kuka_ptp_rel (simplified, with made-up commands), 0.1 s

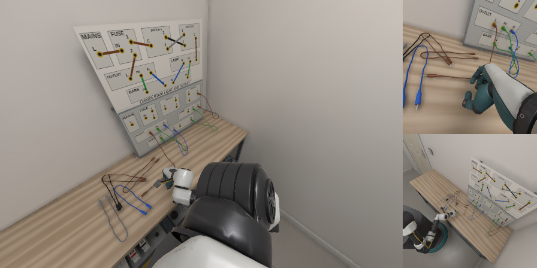R joints -28 20 118 -7 -51 65, 337 -329 61, 25 21 -94, 76 -65 6, 11, tips 18 29 106, 18 66 108, 6 43 74, -10 40 66, -22 39 59. Torso joints 462. Base. Head -67 43. Camera 21 -81 750, 29 -67 -68, -92 -39 0

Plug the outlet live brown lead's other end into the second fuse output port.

PTP_REL {A1 3.70, A2 -0.65, A3 -2.73, A4 7.45, A5 0.72, A6 -7.70}
